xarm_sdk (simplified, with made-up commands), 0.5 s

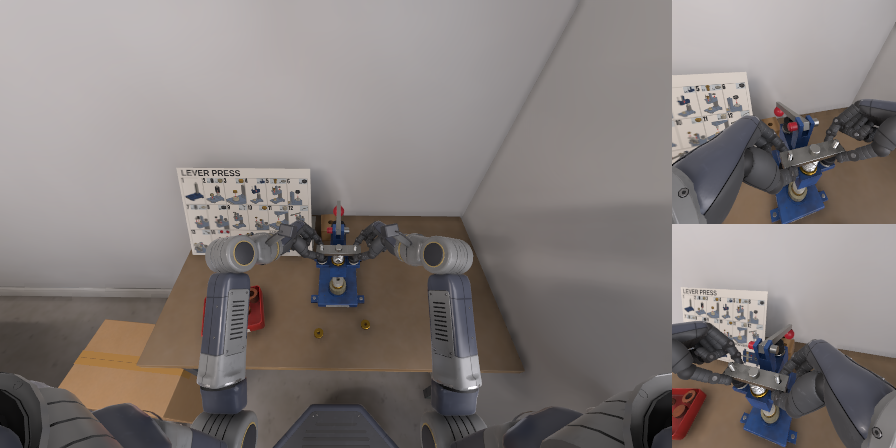R 487 -54 223, 2 63 -77, 100 -2 1, 11, tips 16 29 124, 16 64 126, 6 45 63, -10 43 56, -22 41 51. L 489 43 224, 2 -64 -77, -100 0 -3, 11, tips 17 -28 124, 15 -62 125, 7 -45 63, -10 -43 56, -22 -42 51. Base. Head 0 49. Camera 112 0 751, 66 0 -75, 0 -100 0
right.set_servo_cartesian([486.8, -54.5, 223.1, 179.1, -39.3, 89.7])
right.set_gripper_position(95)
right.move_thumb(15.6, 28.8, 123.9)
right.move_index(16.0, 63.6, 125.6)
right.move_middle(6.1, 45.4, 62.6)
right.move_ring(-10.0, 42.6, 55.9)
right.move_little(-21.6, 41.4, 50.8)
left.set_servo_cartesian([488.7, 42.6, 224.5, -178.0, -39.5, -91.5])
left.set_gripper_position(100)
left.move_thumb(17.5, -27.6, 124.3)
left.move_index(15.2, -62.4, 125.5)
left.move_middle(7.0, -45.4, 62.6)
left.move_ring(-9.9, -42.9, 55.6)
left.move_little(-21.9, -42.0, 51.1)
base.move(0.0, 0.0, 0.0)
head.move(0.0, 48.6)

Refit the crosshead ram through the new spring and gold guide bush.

right.set_servo_cartesian([486.8, -54.5, 223.4, 179.0, -39.4, 89.7])
right.set_gripper_position(149)
right.move_thumb(15.4, 24.0, 124.0)
right.move_index(15.8, 68.3, 125.7)
right.move_middle(6.1, 45.5, 62.6)
right.move_ring(-10.5, 42.1, 56.4)
right.move_little(-21.2, 41.4, 50.9)
left.set_servo_cartesian([488.8, 42.7, 225.2, -178.1, -39.6, -91.3])
left.set_gripper_position(159)
left.move_thumb(18.1, -22.5, 124.3)
left.move_index(15.1, -67.3, 125.7)
left.move_middle(6.9, -45.5, 62.6)
left.move_ring(-9.9, -43.1, 55.2)
left.move_little(-21.5, -42.0, 51.3)
base.move(0.0, 0.1, 0.0)
